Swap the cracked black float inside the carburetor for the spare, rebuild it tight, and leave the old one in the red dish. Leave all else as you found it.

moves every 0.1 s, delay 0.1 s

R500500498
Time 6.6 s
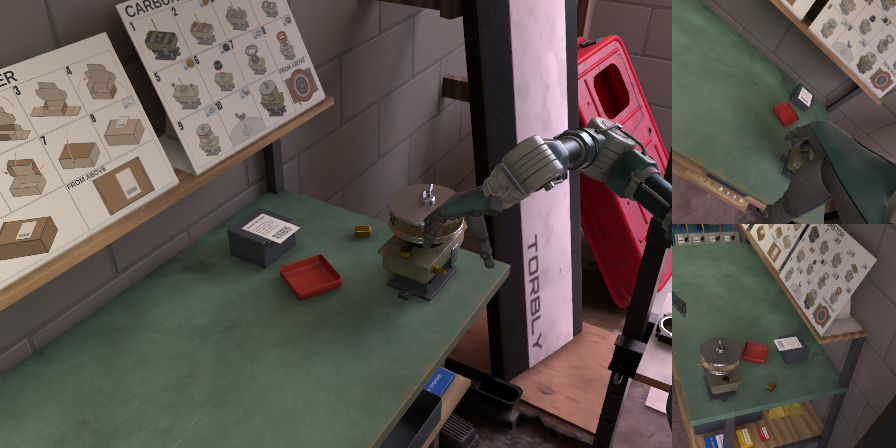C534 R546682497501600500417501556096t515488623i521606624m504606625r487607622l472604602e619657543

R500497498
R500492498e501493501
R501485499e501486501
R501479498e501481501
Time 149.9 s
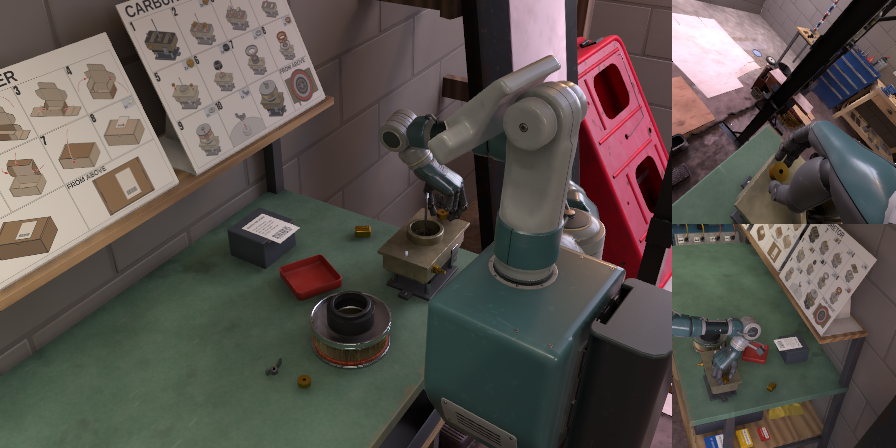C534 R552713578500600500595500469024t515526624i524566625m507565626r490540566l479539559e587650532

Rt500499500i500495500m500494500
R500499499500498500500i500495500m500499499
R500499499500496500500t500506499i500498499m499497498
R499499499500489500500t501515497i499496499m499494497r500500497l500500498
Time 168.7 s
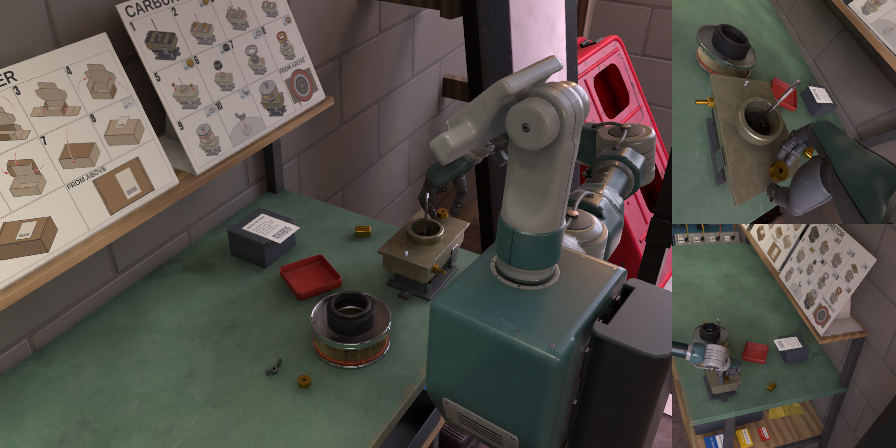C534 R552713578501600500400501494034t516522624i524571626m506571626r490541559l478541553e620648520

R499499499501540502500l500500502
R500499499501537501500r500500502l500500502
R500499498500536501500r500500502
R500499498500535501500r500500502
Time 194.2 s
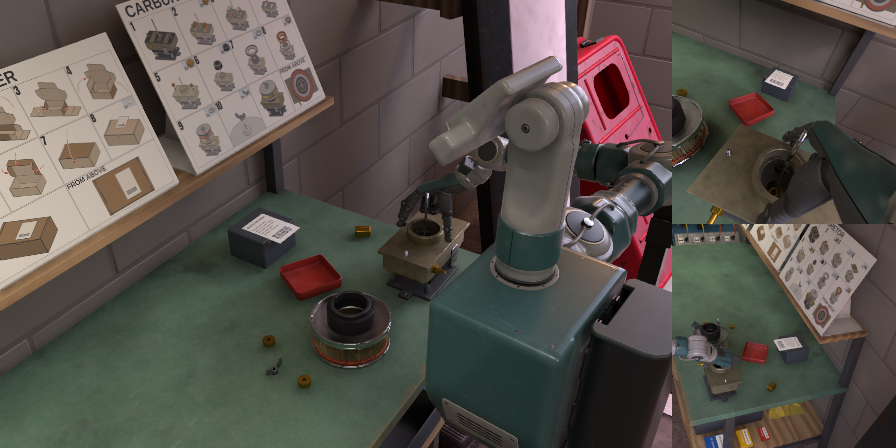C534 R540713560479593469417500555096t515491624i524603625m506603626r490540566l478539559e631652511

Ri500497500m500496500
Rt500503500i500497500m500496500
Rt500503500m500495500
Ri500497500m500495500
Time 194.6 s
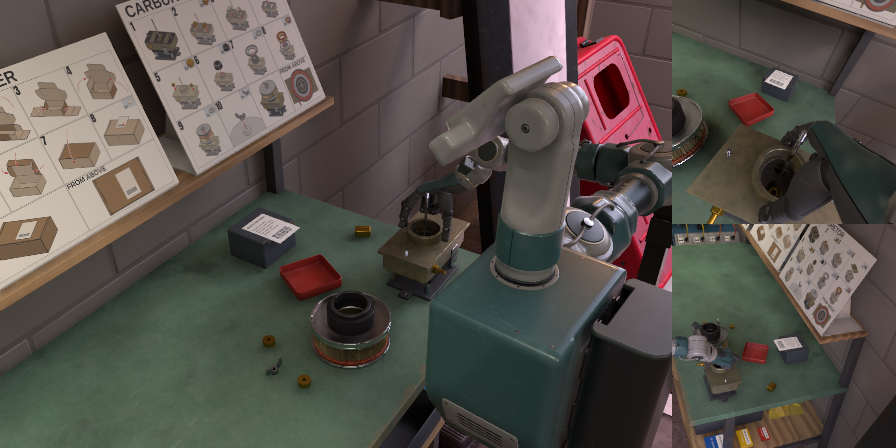C534 R539713560479593469417500555084t515498625i524598626m506597625r490540566l478539559e631652511

Rt500503500m500495500
Ri500498500m500495500
Rt499503500i500498500m500495500
Rt499498500m501500500
Ri500498500
Ri500498500m500501500
Rt500498500
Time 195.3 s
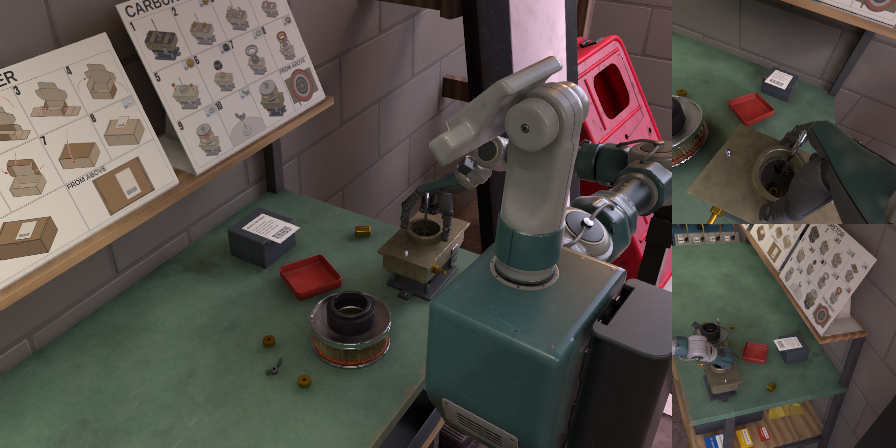C534 R539713560479593469417500555079t515499625i523592626m506593626r490540566l478539559e631652511

Ri500498500
hold
Rt500499500i500498500
Rt500507501m500496500r500500499
Rt501527500i499489500m500487498r500500498l501500498
Rt502546495i499479499m500478496r500500497
Rt503549492i499476498m500475495r500500497l501501497
R500493499t503549490i498474497m500473495r500500497
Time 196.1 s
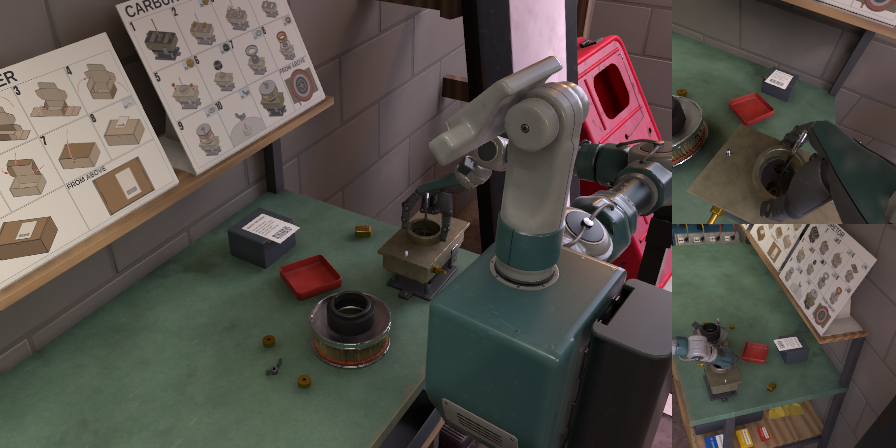C534 R540713560479593469417500555072t515503625i523590626m506591625r490540564l479539558e631652511

R500483499r500500497l501500498
R499470498r500500497l500500498
R500460497r500500497l500500498
R500452497
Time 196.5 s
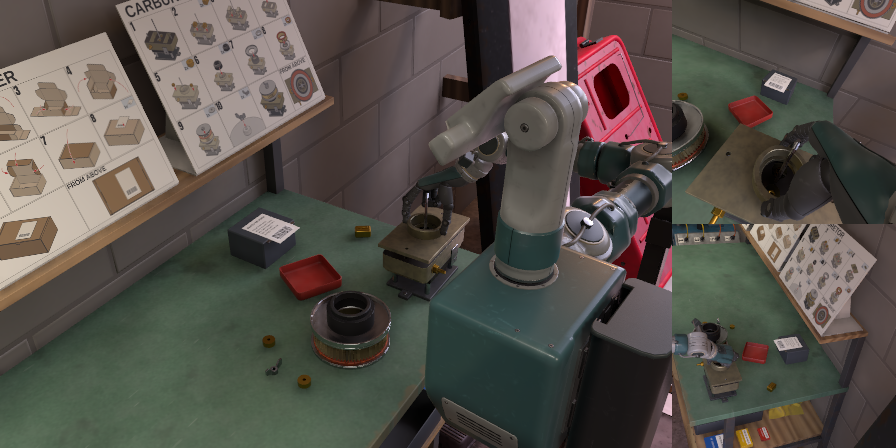C534 R540707561479593469417500555071t515503625i524589626m506590625r490540561l479540555e632652510

R500448498r500501497l500501498
R496449493
R489452485500501500500
R481463475500502500500r499501499l500501498
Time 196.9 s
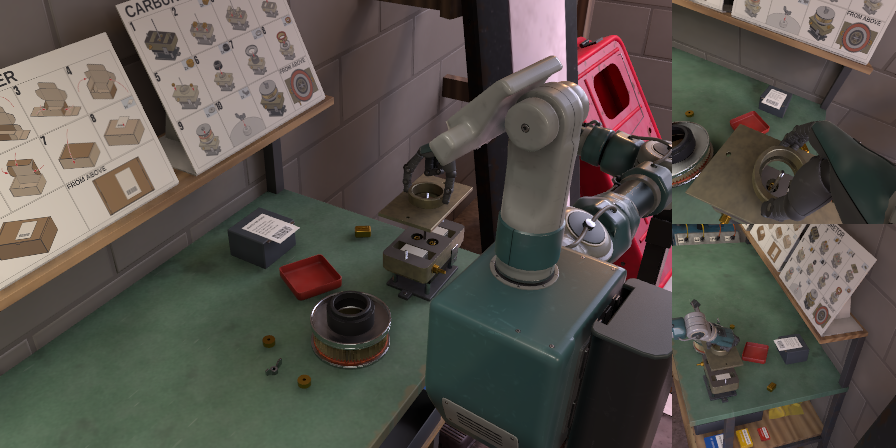C534 R539687560479593469417500555071t514503625i524589626m506590625r490540558l479541552e632651510

R474480466500502500500
R470495461500502500500
R469503459500502500500r500502499
R469506459500502501500
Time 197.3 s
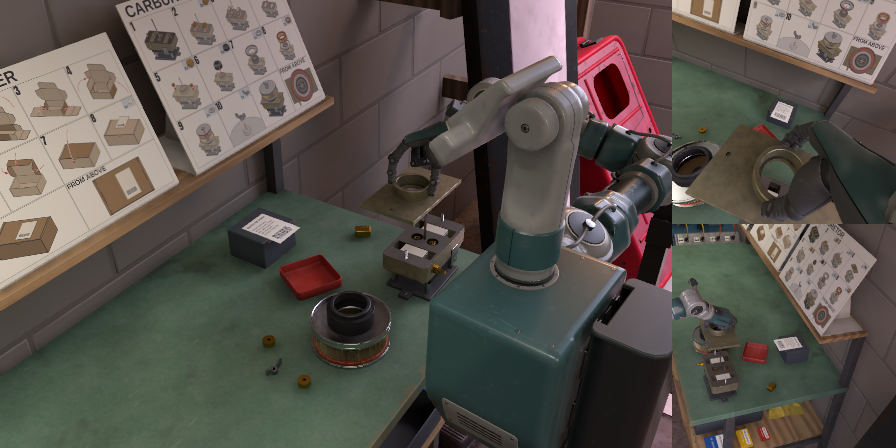C534 R529678547479593470419500558071t514503625i524589626m506590625r490541557l478542551e631650511

R469507459500503501500
R469507459500503500500
R468507459499502500500
R468508460499502500500
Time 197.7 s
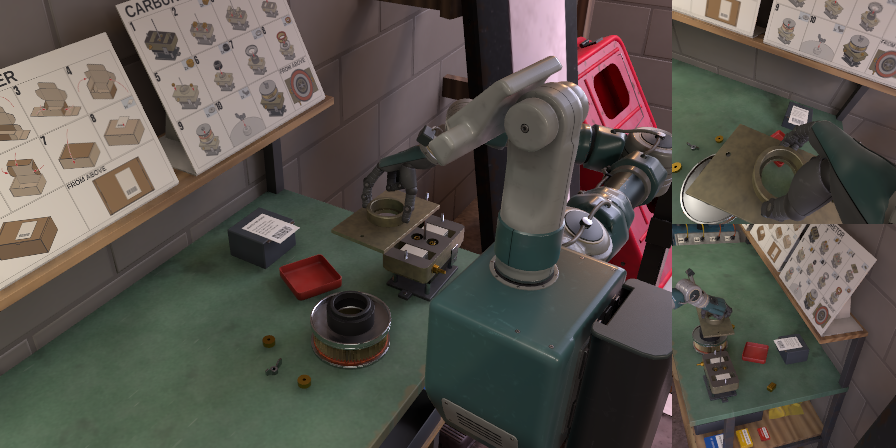C534 R515682529477593471421500561071t514503625i524589626m506590625r490543556l478542551e627647515

R469509460500503501500
R473516464
R479528471500502500500
R486538481e480492509
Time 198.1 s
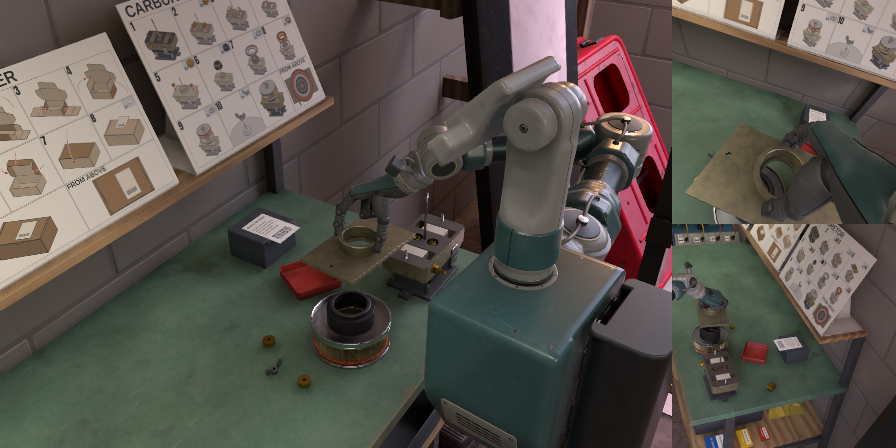C534 R502687513476593472423499564071t514503625i524589626m506590625r490543556l478542551e615644522

R494542491e486495506
R499537498e495502504
R502529499e498506502
R501516499
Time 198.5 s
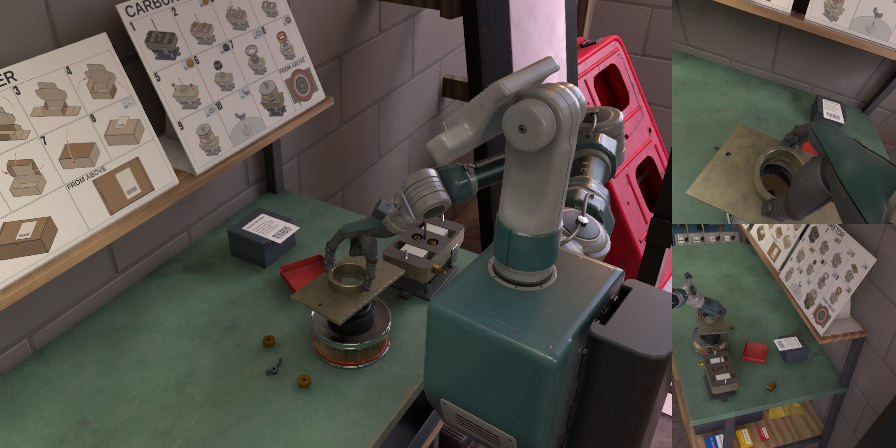C534 R498705508476593472424500565071t514503625i524589626m506590625r490543556l478542551e608643526

R500505499
R500499499500500500500
R501498499
hold
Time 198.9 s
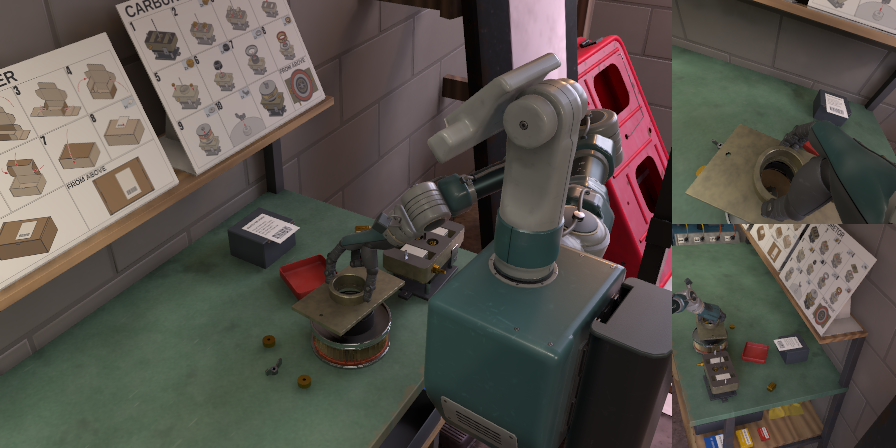C534 R498709509476593472424500565071t514503625i524589626m506590625r490543556l478542551e607644526

R501501498502500499500
R500507497504500498500
R500509497504500498500
R500507498t505549490
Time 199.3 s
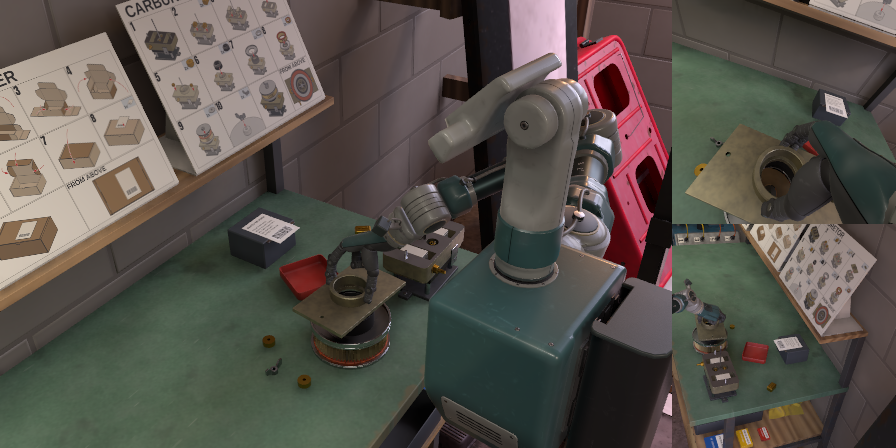C534 R499711509477594474424499565071t514503625i524589626m506590625r490543556l478542551e606644527

R500503498
hold
hold
hold
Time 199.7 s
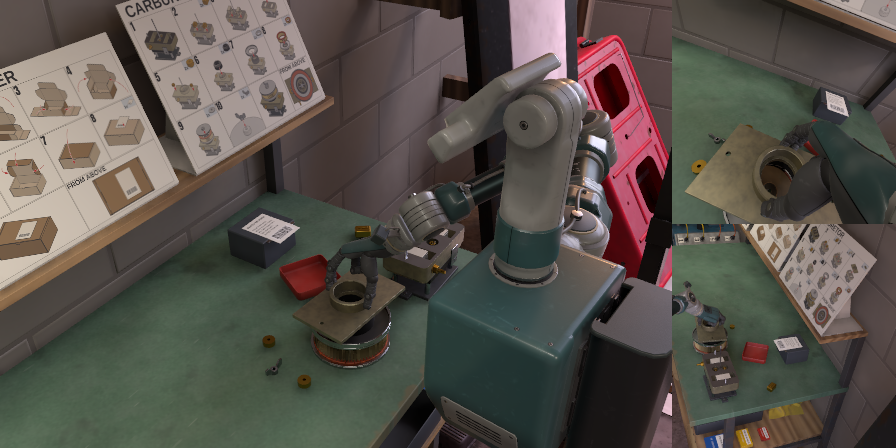C534 R499714508478594476424499565071t515503625i524589626m506590625r490543556l478542551e604645527

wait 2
R500500499t503538495i498481499m500480497
Rt501513500i499494500m500493499
Rt500499500i500501500m500501500
Rt500499500i500501500m500501500
Rt500499500i500502500m500502500
Rt500499500i500502500m500502500
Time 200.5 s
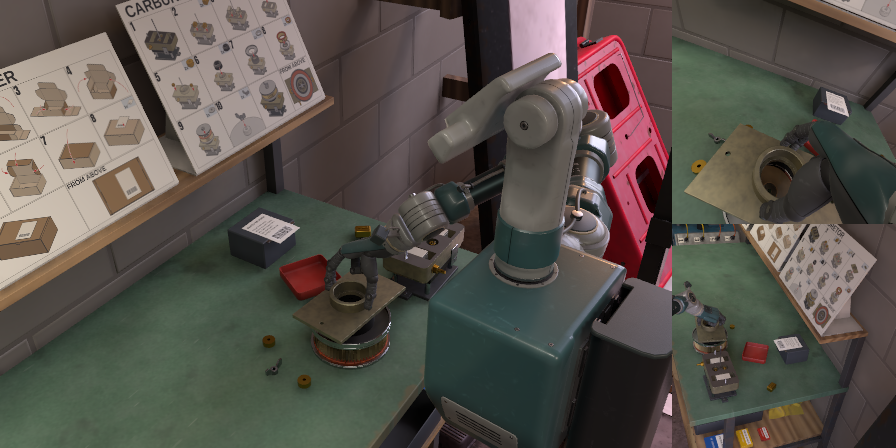C534 R499714508478594476424499565077t515500625i524591626m506592625r490543556l478542551e604645528

Rt500495500i500507500m500507500r500499501l500499501
Rt500492499i500509500m500509500r500499502
R500500498r500498506l500499504
Rt500498500i500503500m500503500r500499504l501499504
R500499498i500501500r500497504l501499506
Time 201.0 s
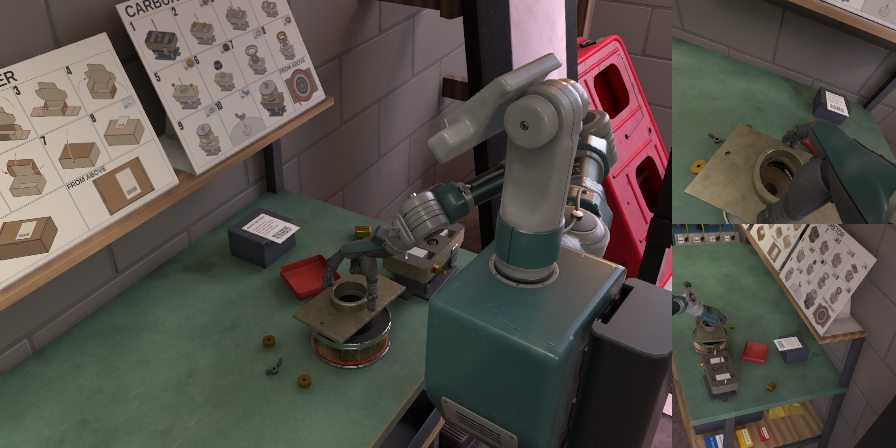C534 R499714508478594476424499565094t515492624i524601626m506601625r490541560l478540553e604645527

R500493498r500498503
R500488498t499500500r500499503l500499504
R501487498l500500502
R500488498t500499500r500501501
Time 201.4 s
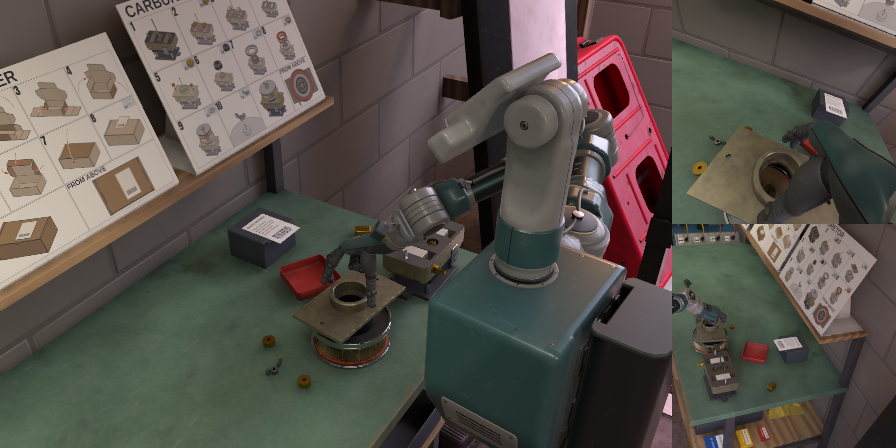C534 R499711508478594476424499565094t515493624i524601625m506601625r490539564l478539559e605644527

R500493499r500501501
R500498499r500501501
hold
Rr500500501
hold
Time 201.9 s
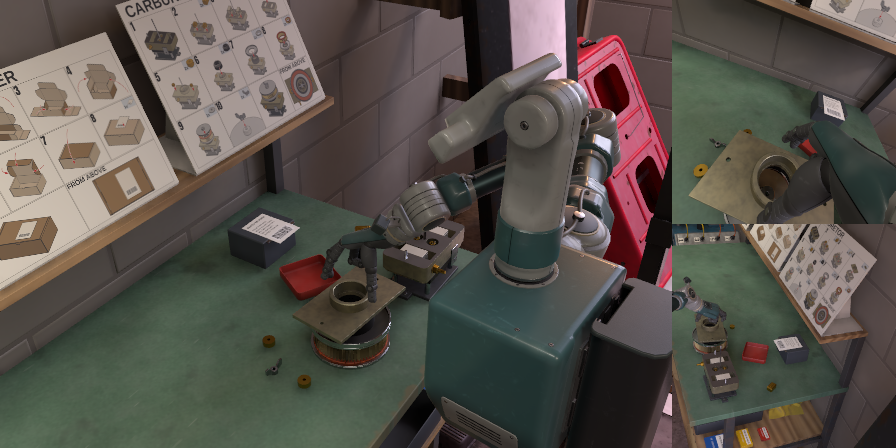C534 R499708508478594476424499565094t515492624i524601625m506601625r490540566l478539559e606644527

Ri499501500m500494500
Rt500498499i496502499m499472494
Rt500497499i493503499m499449472
Rt500496499i493503499m500453457
Rm501474462
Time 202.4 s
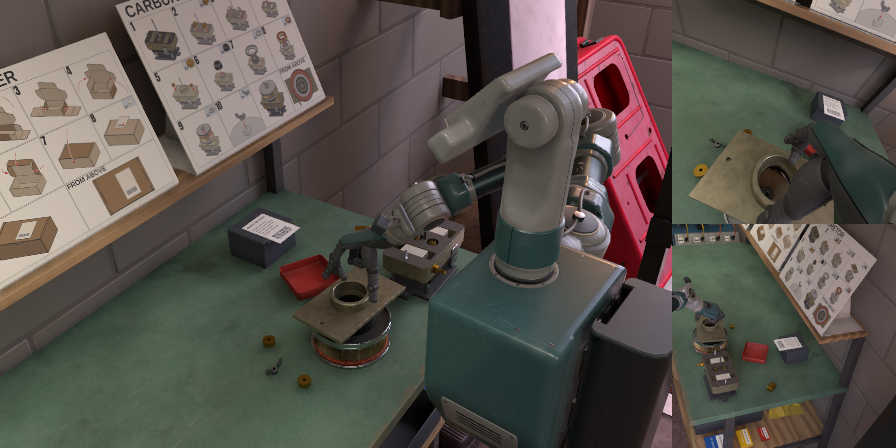C534 R499708508478594476424499565075t515490624i518602625m505558608r490540566l478539559e606644527

Rm501492479
hold
Rm500500495
hold
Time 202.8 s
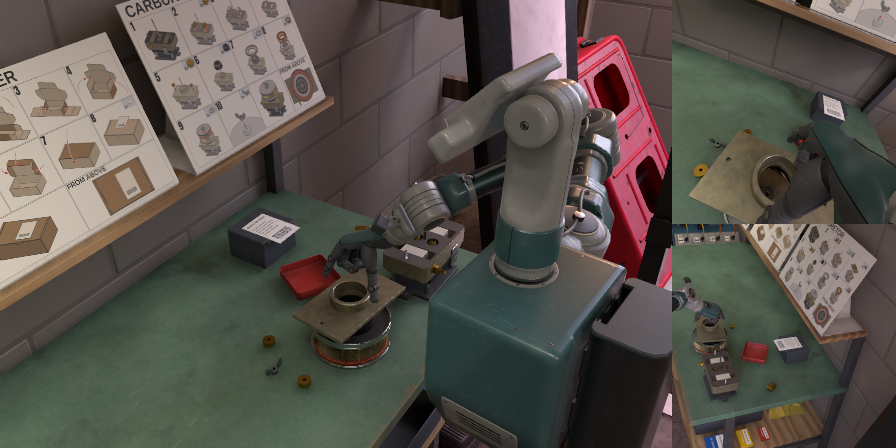C534 R499708508478594476424499565072t515488623i515606624m506543578r490540566l478539559e606644527

hold
R507500507503500498500t500505501i500488502
R515501517506499496500t500511502i500483502
R523502527509498494500t500512501i500484501
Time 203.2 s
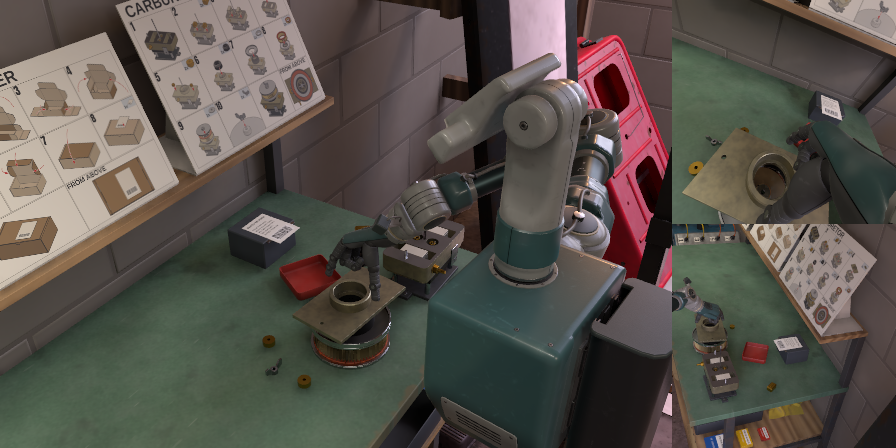C534 R501709511480596478424498564065t515491624i515598625m506544575r490540566l478539559e607644526

R528502532510497492500t500513500i500490500
R530503534511497490500t500510500
R530503535512498490500t500503500i500494500m500500499
R530503536512498491500t501519500i501479498m500500497r500501498l500500498
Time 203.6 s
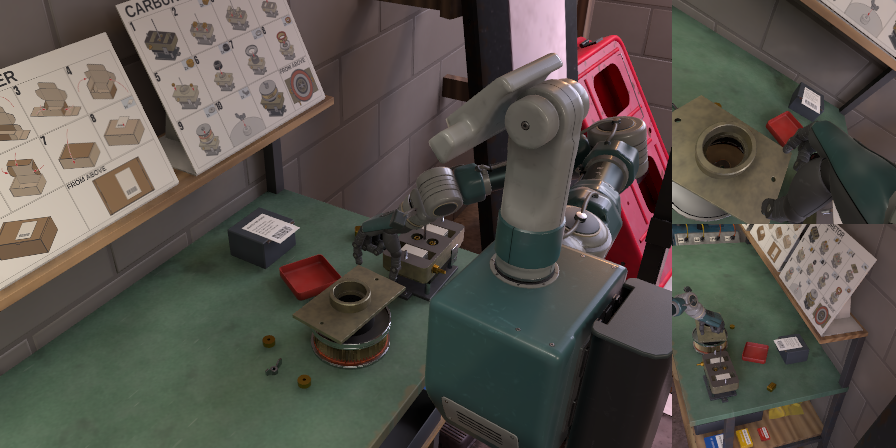C534 R513710526492599493421498561044t515506625i515585625m506544575r490540566l478539559e617645522

R531503536512497491500t500503500i499500500m501500500r500501500l501500500
R530503534512497490500m500500501r500500501
R528503532511498491500e514507489
R522503526509498493500i500504500e511507491
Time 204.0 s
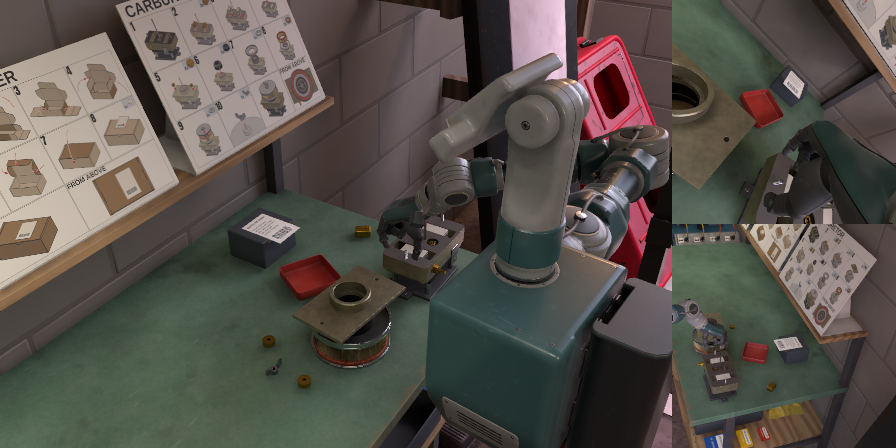C534 R527712543506599510418499557037t515511625i515582625m506544574r490540566l479539559e624647517

R516502518506499495500e508504492
R509500508503499497500e504501495
Re502501497
R500499498501500500500
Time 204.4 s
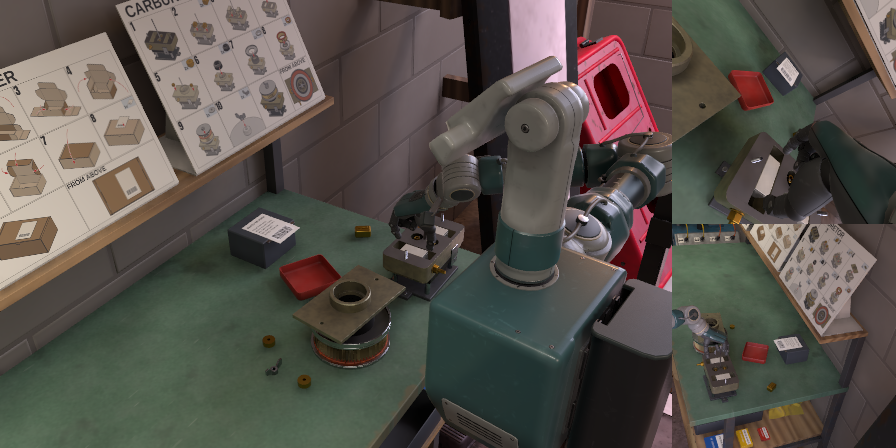C534 R533712550511598517417500555040t515509625i515584625m506544574r490540566l479539559e628649514

hold
hold
R500504499
R501508500
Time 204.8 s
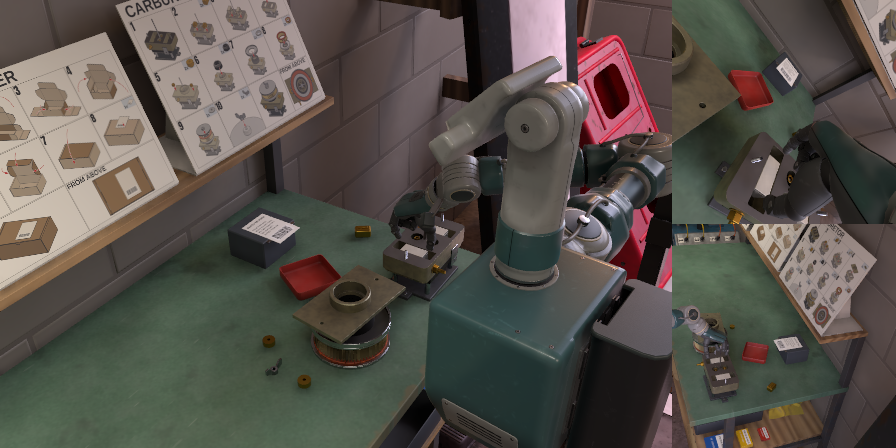C534 R533713550511598518417500555040t515509625i515584625m506544574r490540566l479539559e628649514

R501511500
R501512499
R501513498
R500511498
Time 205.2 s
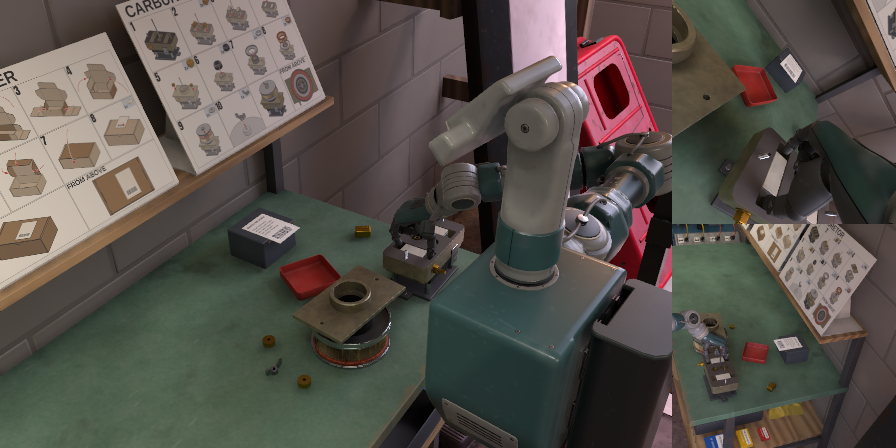C534 R533718550511598518417500555040t515509625i515584625m506544574r490540566l479539559e627649514

R500506499
R500502498
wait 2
Rt500502500i500498500
Rt500505500i500495500
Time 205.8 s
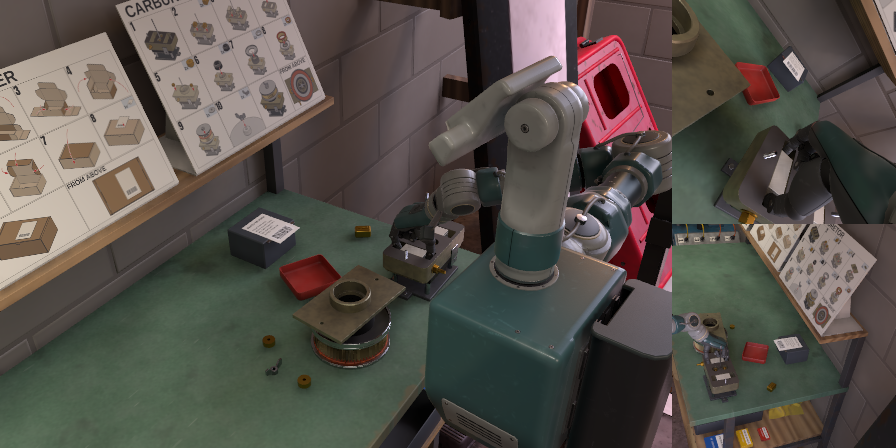C534 R533720550511598518417500555038t515511625i515583626m506544574r490540566l479539559e626649515

hold
Rt500504500i500495500
Rt500502500i500497500r500500499
Rt501506499i501493499m500500497r500500497l500500498
R500498499t501508499i501492499
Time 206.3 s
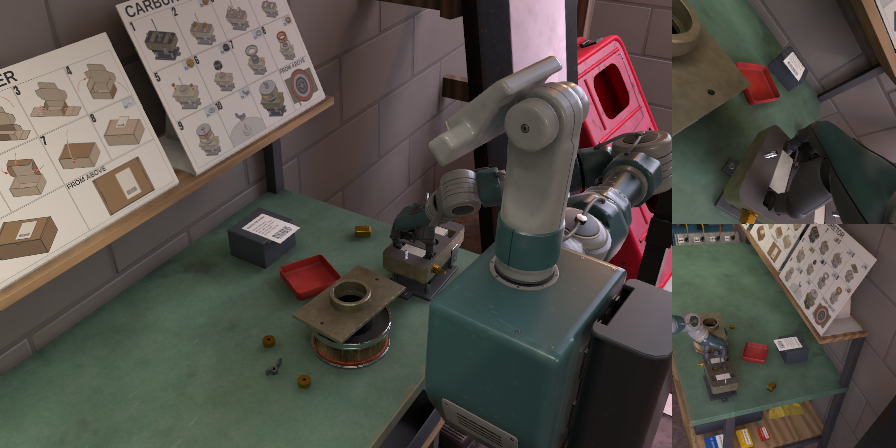C534 R533720550511598518417500555033t515514625i515580626m506544574r490540566l479539559e626649515

R500492499t501510499i501491499m500500497r500500497l500500497
R500485499m501500497r500500497
R500483498m501500497r500500497l501500498
R500484498m500500497r500500497l501501498
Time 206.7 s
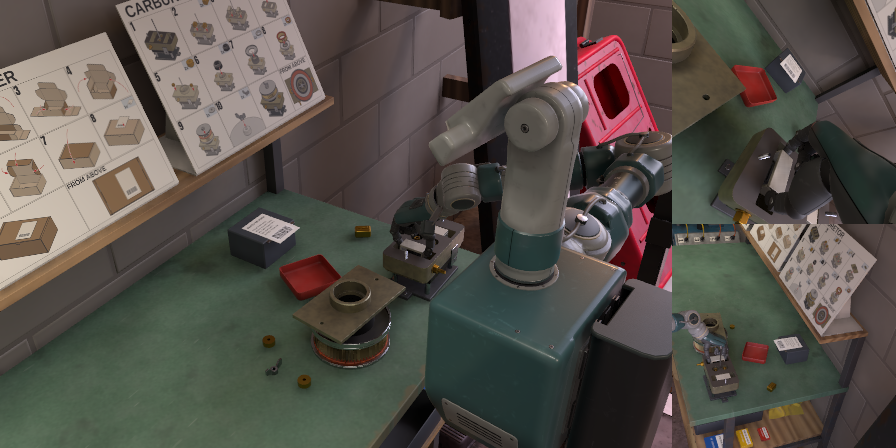C534 R533716550511598518417500555032t515514625i515579625m506544570r490540562l479540556e627649514

R500490499
R500496499m500500497r500500497l500500498
hold
Rm500500497r500501498l500500498
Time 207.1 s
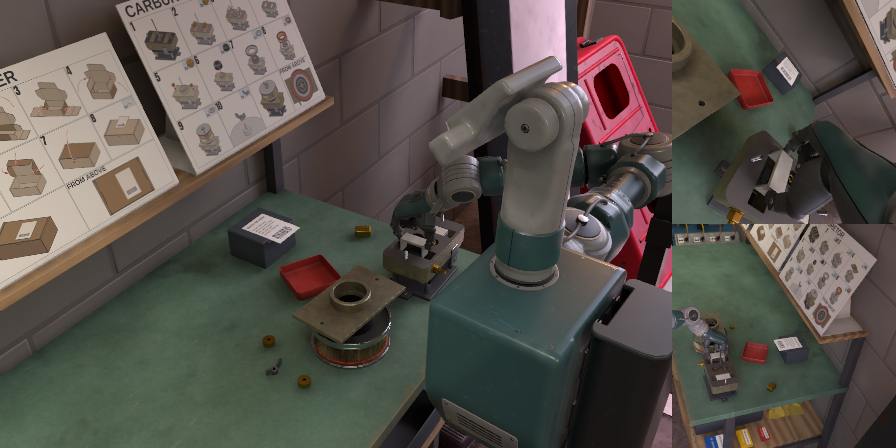C534 R533713550511598518417500555032t515514625i515579625m506544567r491540559l479540554e628649514

R500497498
R500487498m500501498r499501499
R499477498m500501498r499501499l500501499
R490470495
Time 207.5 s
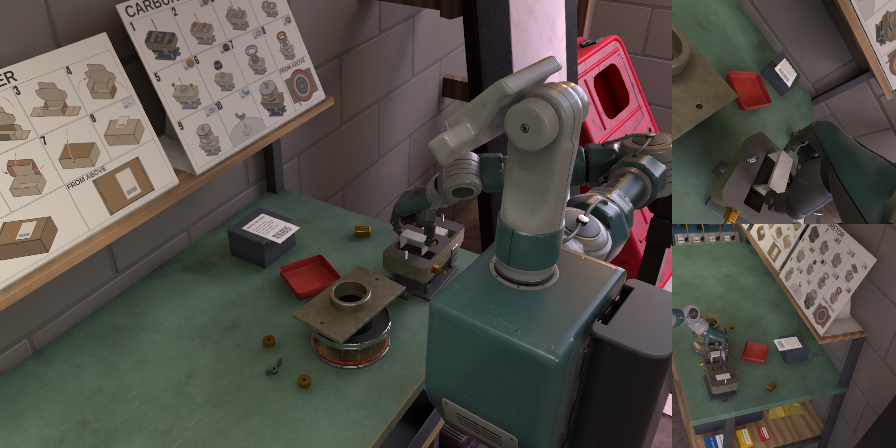C534 R533709550511598518417499555032t515514625i515579625m506545564r490541557l479540552e628649514

R479470491
R465484487r500501499l500501499
R455500484
R451507483e452481526
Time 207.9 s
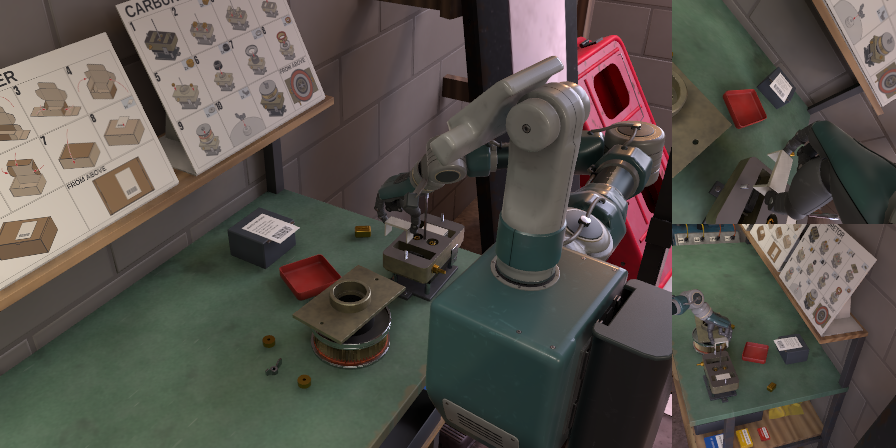C534 R522701547511598518417500555033t515514625i515579625m506545563r490542556l478542551e622646519

R451507483e449479523
R452505483500500501500
R453507481
R452507482
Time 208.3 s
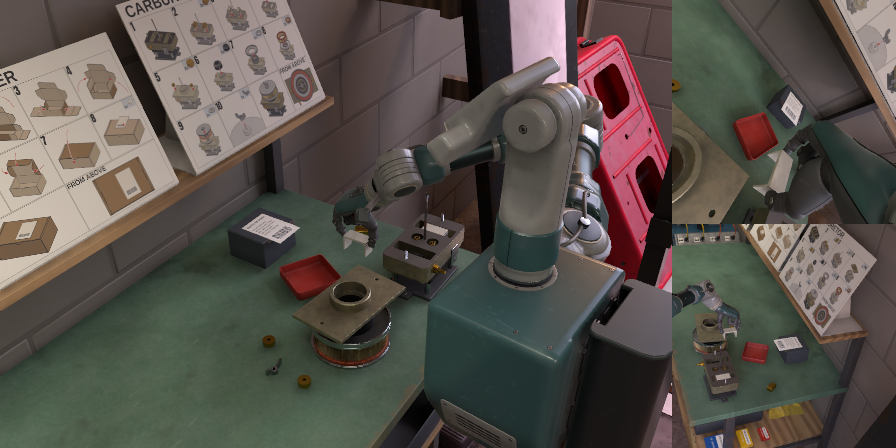C534 R501704540512598518417500555033t515514625i515579625m506545563r490542556l478542551e599638529

R452507482500500500500
R452507482
R452507482e446497500
R453507483
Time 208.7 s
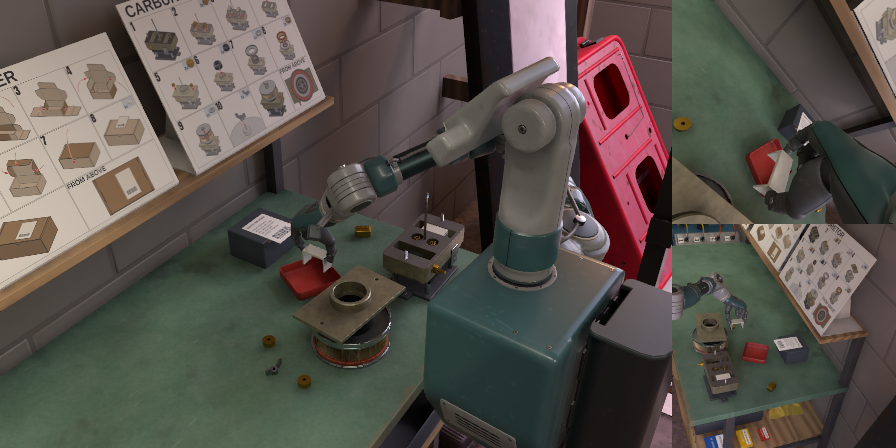C534 R480708533512598517417500556033t515514625i515579625m506545563r490542556l478542551e575637533

R454510483
R461521485
R471533489500500501500
R484541494e477523495
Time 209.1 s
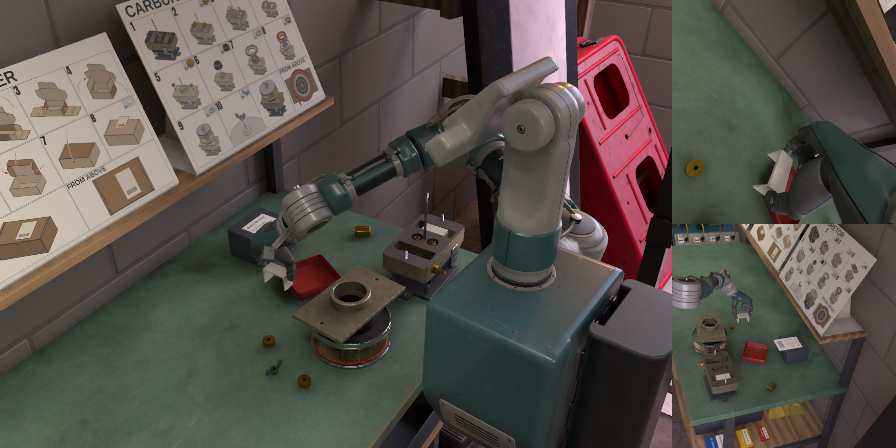C534 R461715526512598518417500556033t515514625i515579625m506545563r490542556l478542551e553638530

R495543497e486522497
R500536499e491519497
R501526499
R501513499
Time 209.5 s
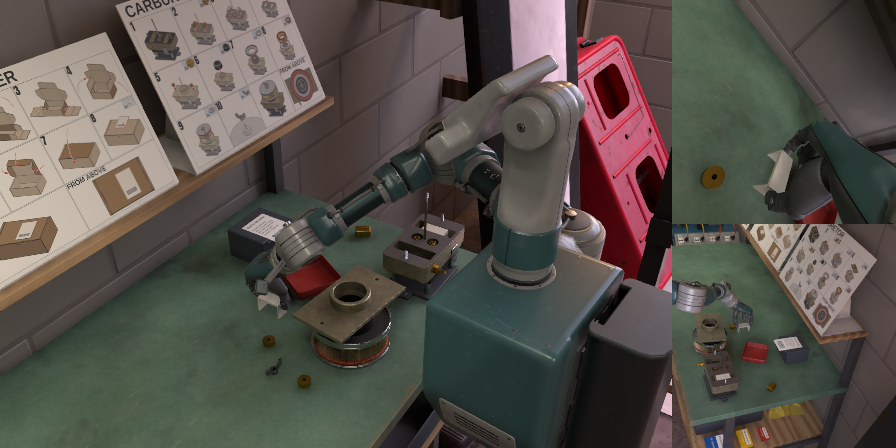C534 R458732526512598518417500556033t515514625i515579625m506545563r490542556l478542551e545647528

R501504498
hold
hold
R500505499
R501511500
